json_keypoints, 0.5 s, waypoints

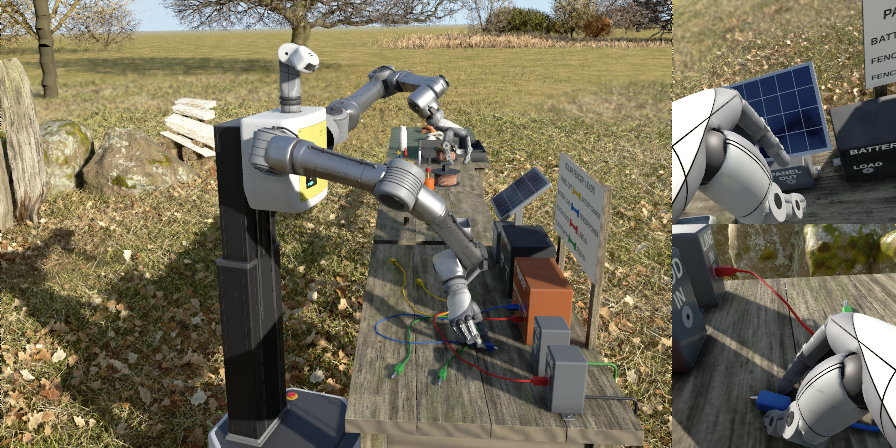R 683 -226 18, 57 -5 -82, -9 -100 0, 8, tips 16 34 134, 16 70 135, 7 47 80, -11 43 71. L 498 339 373, 13 -21 -97, -85 -53 0, 17, tips 15 -27 134, 16 -74 135, 7 -47 80, -11 -44 71. Base. Camera 873 -1774 812, -34 89 -29, 94 35 -2
{"right": {"points": [614.2, -219.9, 116.7, 683.9, -211.6, 18.4, 681.4, -239.9, 18.2], "thumb": [15.8, 33.9, 134.4], "index": [16.4, 70.2, 135.3], "middle": [6.7, 47.1, 80.1], "ring": [-11.1, 43.4, 71.0]}, "left": {"points": [482.2, 364.0, 488.9, 482.2, 329.2, 372.6, 513.5, 348.9, 372.6], "thumb": [14.7, -27.4, 134.4], "index": [16.2, -74.0, 135.3], "middle": [6.9, -47.2, 79.9], "ring": [-11.1, -43.5, 71.2]}, "base": [0.0, 0.0, 0.000]}

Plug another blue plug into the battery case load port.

{"right": {"points": [614.1, -220.1, 116.7, 683.5, -215.8, 18.3, 681.7, -235.9, 18.3], "thumb": [17.2, 44.2, 132.1], "index": [17.9, 59.9, 133.1], "middle": [6.5, 46.6, 79.8], "ring": [-11.1, 43.5, 70.6]}, "left": {"points": [482.0, 363.9, 489.0, 482.1, 329.2, 372.6, 513.3, 348.9, 372.6], "thumb": [14.8, -27.6, 134.6], "index": [16.2, -73.9, 134.5], "middle": [6.8, -47.4, 80.1], "ring": [-11.1, -43.6, 71.0]}, "base": [0.2, 0.0, 0.000]}
